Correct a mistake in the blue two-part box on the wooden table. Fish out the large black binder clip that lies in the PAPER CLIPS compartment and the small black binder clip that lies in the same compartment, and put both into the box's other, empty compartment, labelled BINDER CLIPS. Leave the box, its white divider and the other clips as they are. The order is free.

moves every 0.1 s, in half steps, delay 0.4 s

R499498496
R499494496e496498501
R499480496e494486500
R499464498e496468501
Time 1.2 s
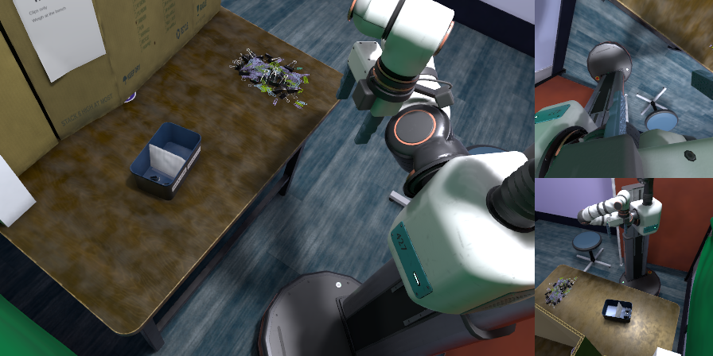C556 R560620353499600500480500598096e578593410

R499452496e509452499
R499448496e518444497
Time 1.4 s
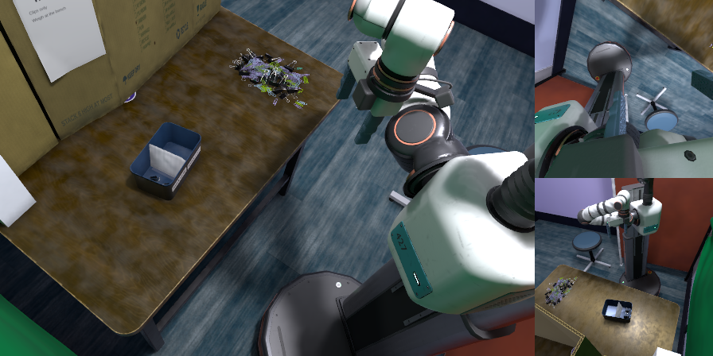C556 R560619353499600499480500598096e578592410

R499454496e507454498
R499460496e496466501
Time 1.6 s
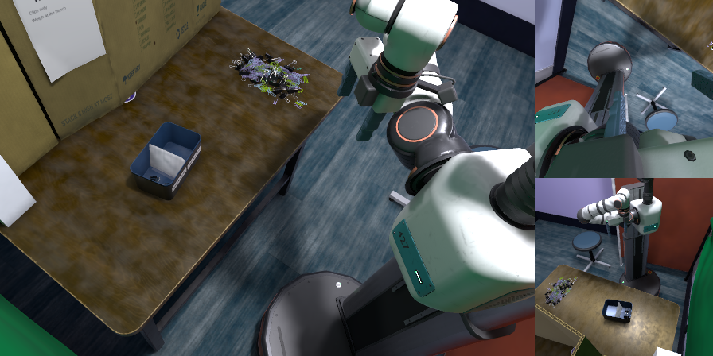C556 R560615354499600499480500598096e579588410

R499470498e475480505
Re467500506
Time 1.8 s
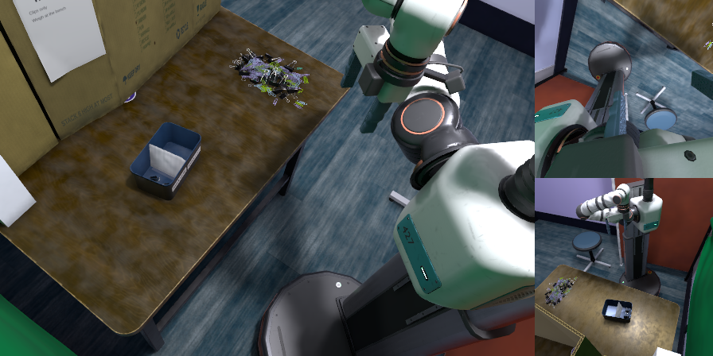C556 R560611354499600499480500598096e580585410

hold
hold
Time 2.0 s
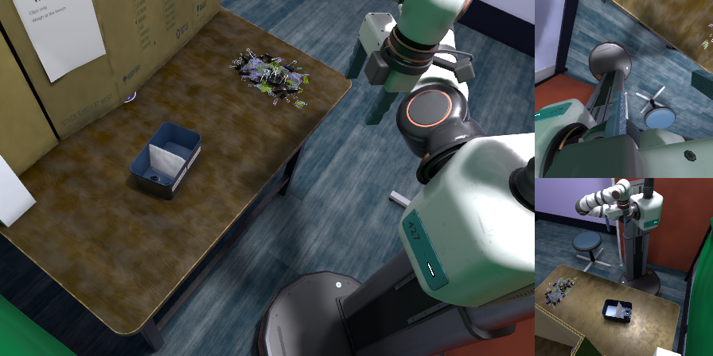C556 R560606353499600499480500598096e582579410

R499498496
hold
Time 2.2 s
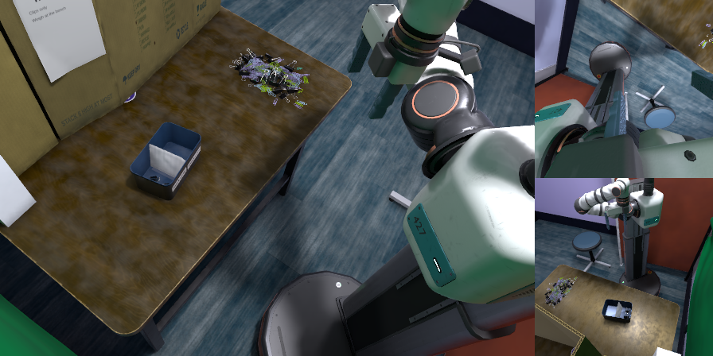C556 R560603353499600499480500598096e578577410

hold
R499498496
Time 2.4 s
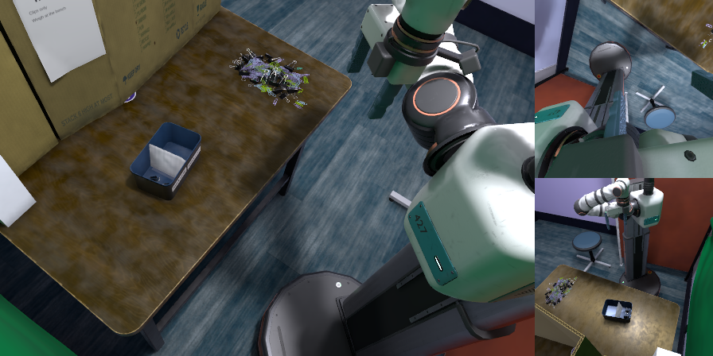C556 R560604354499600499480501598096e577577410

R500498492497502497500
R500498485494504494500
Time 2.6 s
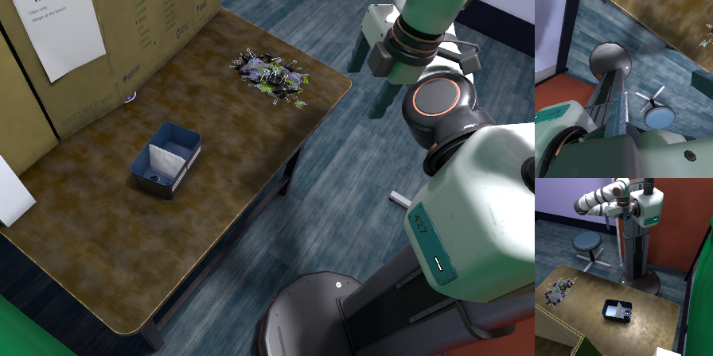C556 R560603353499600499480500598096e578576410

R500496479493506489500
R502494473490508486500
R504492468486510483500
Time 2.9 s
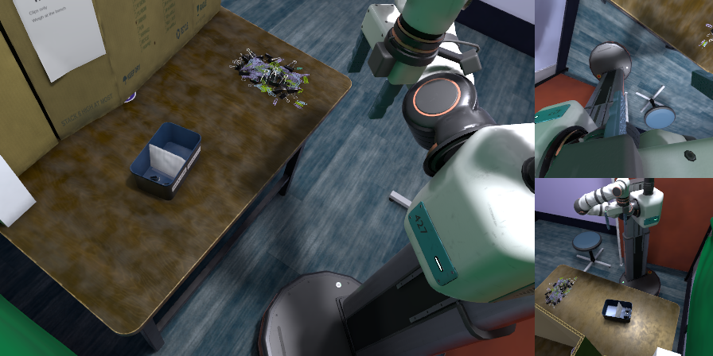C556 R560603353500600499480501598096e578577410

R501490463483514480500
R496488457482518478500
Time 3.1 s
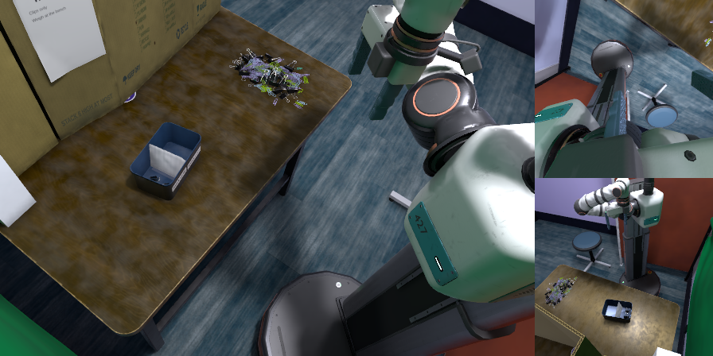C556 R560603352503600496482504598096e578575410

R494484452479522475500
R489480448477526472500
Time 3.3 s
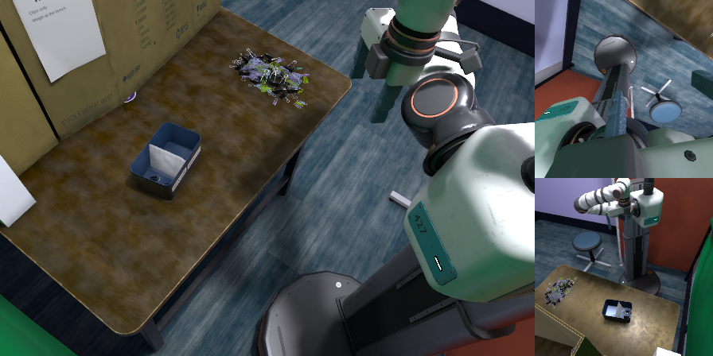C556 R561603349508599492486510599096e578573409

R480480444476530470500
R471478439476536468500
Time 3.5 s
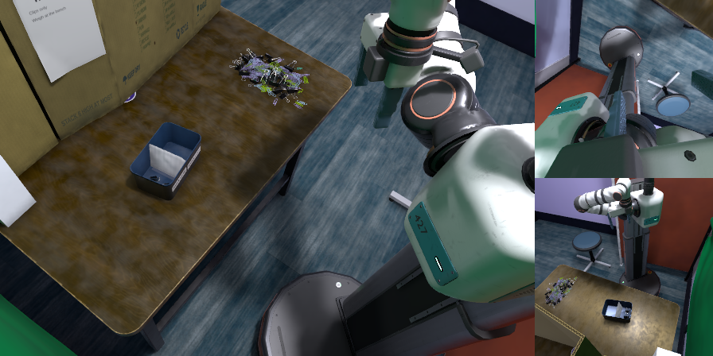C556 R561602345516598484493517598096e578571409

R461478438478542464500
R447480435478548462500
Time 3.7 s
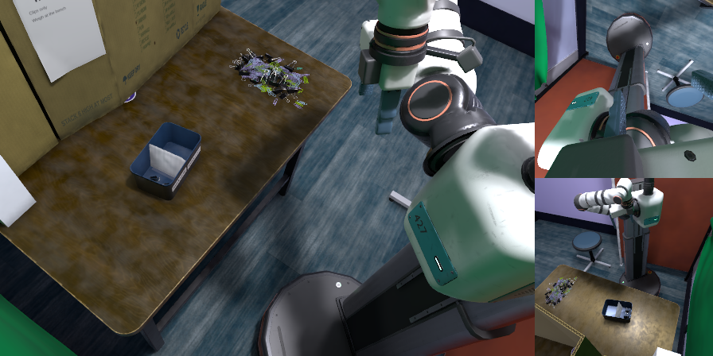C556 R560600341522595478501523597096e578570408

R430484437481552461500
R414492440483558459500
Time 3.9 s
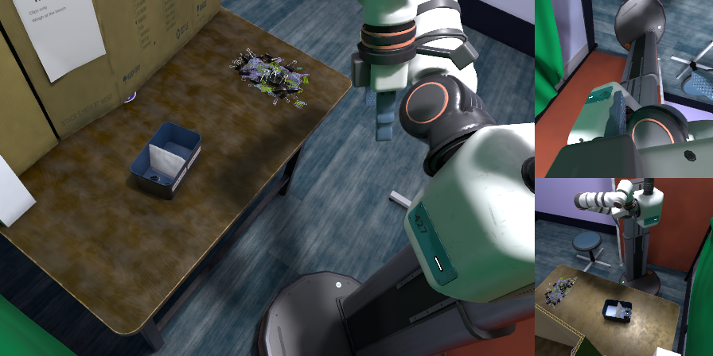C556 R557598334531588464519532593096e575566406

R398504444486564458500
R382520453490568457500
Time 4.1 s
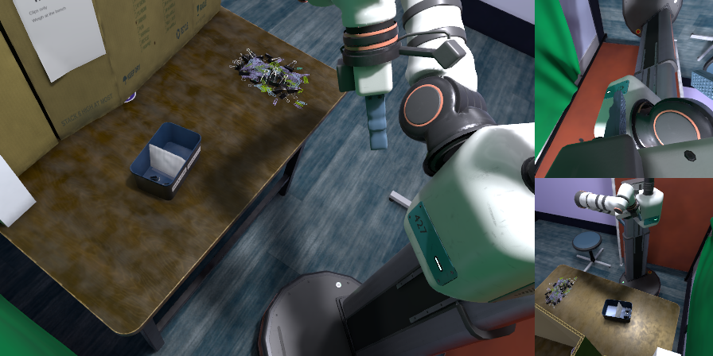C556 R553595328536580451538535585096e572564405

R371540464496572457500
R363564477501576456500
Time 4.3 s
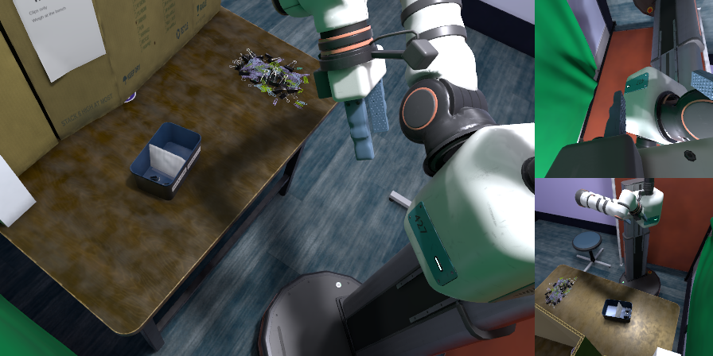C556 R547594323537573442554534577096e571561403

R359586490505578456500
R340586510503594455500
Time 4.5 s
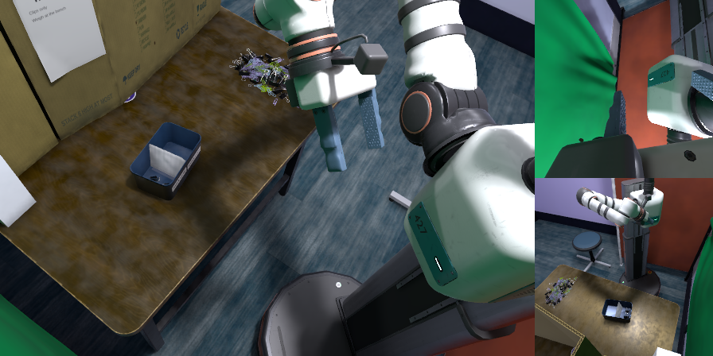C556 R533595315531561427580524554096e563558399

R319542538486618456500
R317488578464632460500
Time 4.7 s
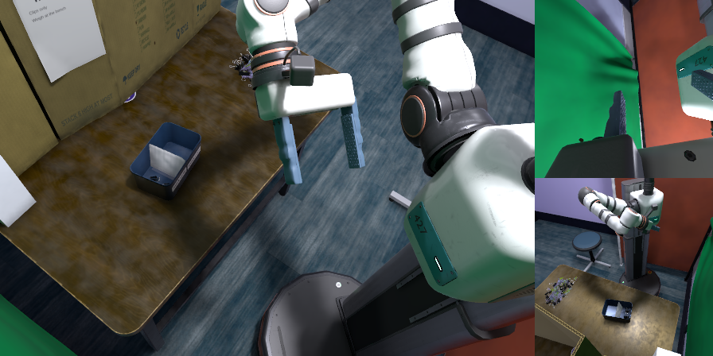C556 R518600312520557420595509530096e557557396

R335470621449636455500
R364490651441634448500
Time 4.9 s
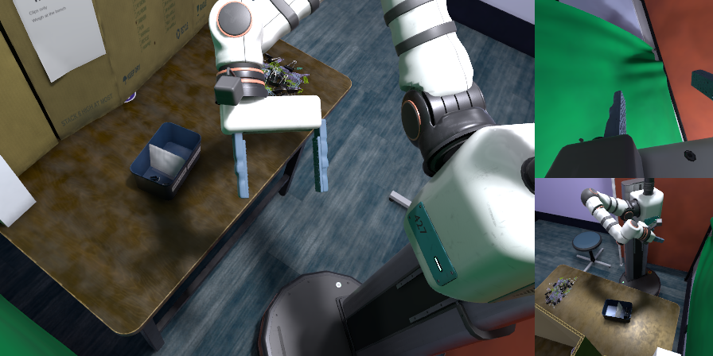C556 R507608312510556418599495509096e553557394

R396526667435632440500
R438564669431626431500
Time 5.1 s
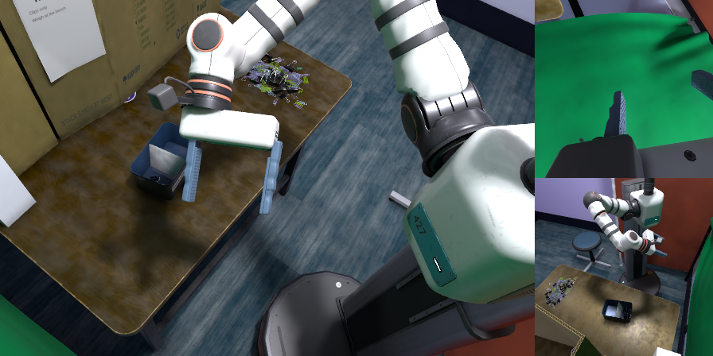C556 R481613317475551418586473457096e551563396

R483600658431618426500
R522616634431612424500
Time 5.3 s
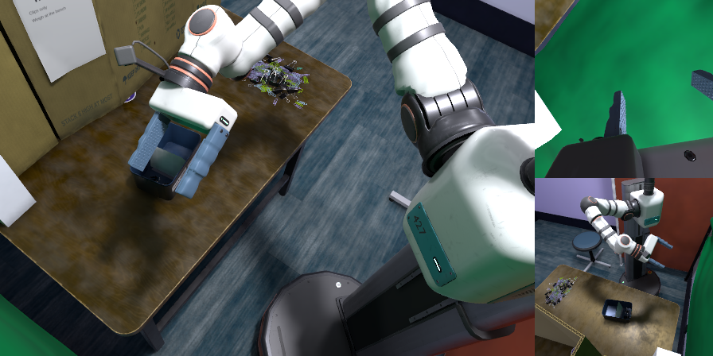C556 R468611328451544425560454434096e552567399

R531576610432608435500
R520506590438606458500
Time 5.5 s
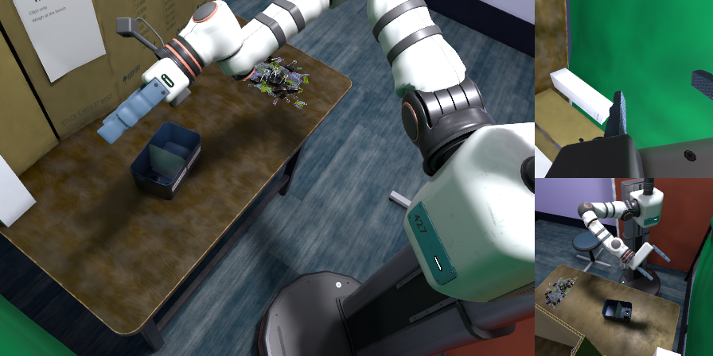C556 R454615351425543450499424436096e557578406

R512456577442604478500
R514442569445602487500
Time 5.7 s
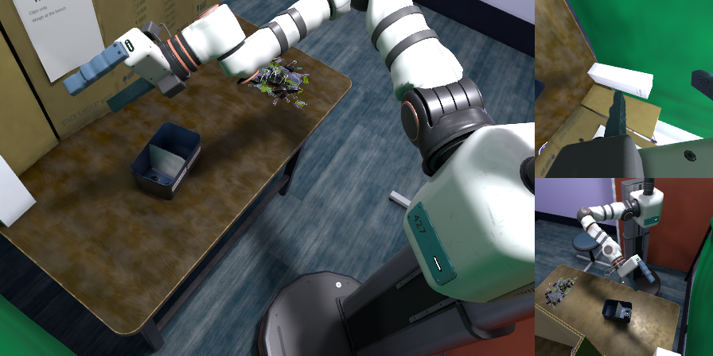C556 R454627368422555470453417468096e560588409

R521444561444598491500e488534492
R528448551445594494500e485538489
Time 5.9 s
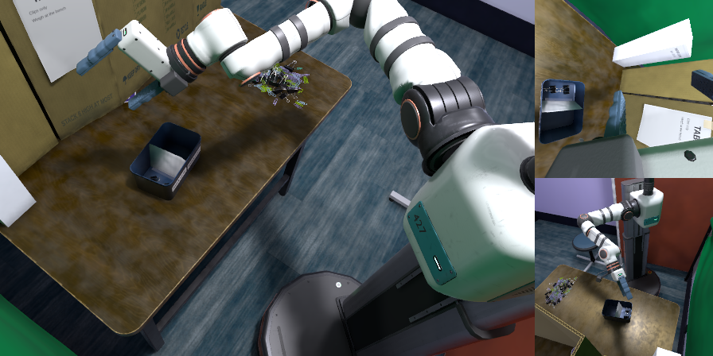C556 R457634379427567484431428512096e562594409

R536454540445590494500e475534486
R538464533447588494500e470536480
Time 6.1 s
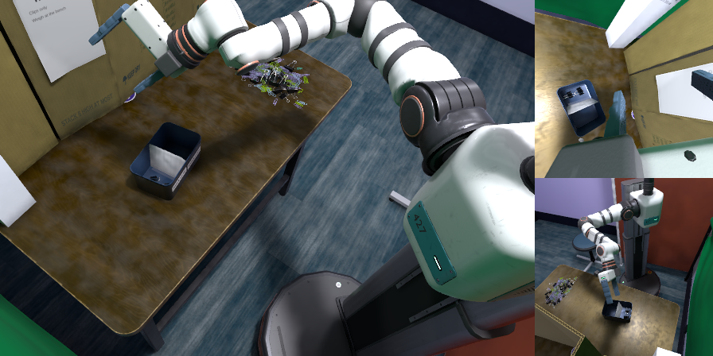C556 R458628387429570497440440553096e562599409

R528496519454572492500e463552472
R508542502466542488500
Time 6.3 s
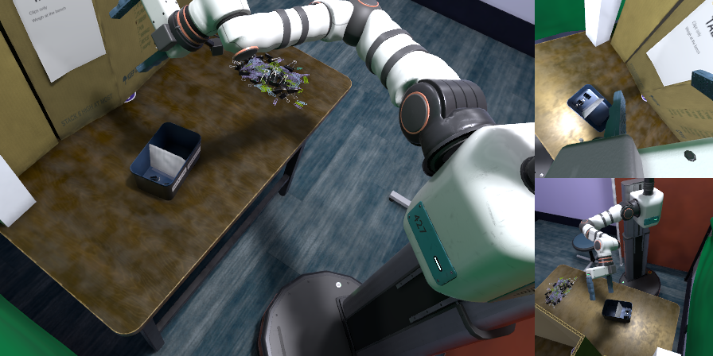C556 R460623394432573508463457582096e560603408

R493574488476520484500
R491582476481510481500
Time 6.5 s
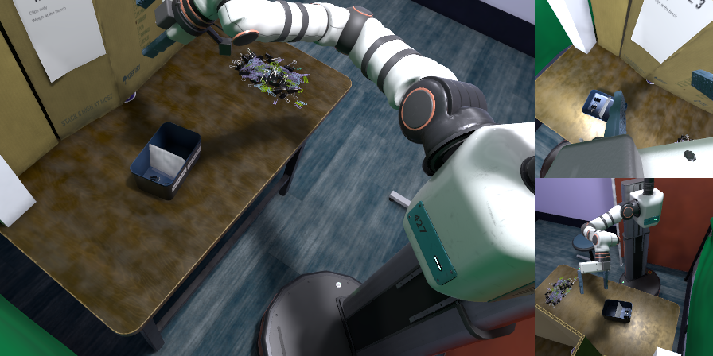C556 R464618398438577514493477597096e557607406

R494576465482506482500
R497570455485504481500
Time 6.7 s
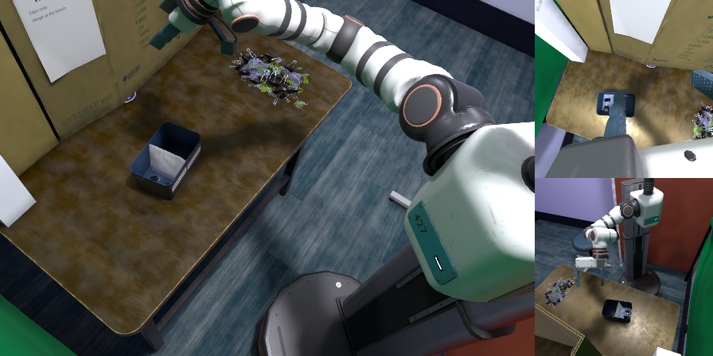C556 R466618400442580516513490599096e555610404

R501566450487502481500
R501560448486500483500
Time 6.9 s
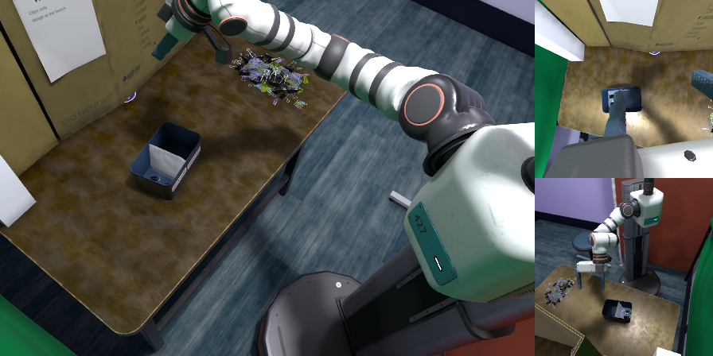C556 R465629398450586511521500598096e549621397

R503552449488500484500
R505544451490498484500
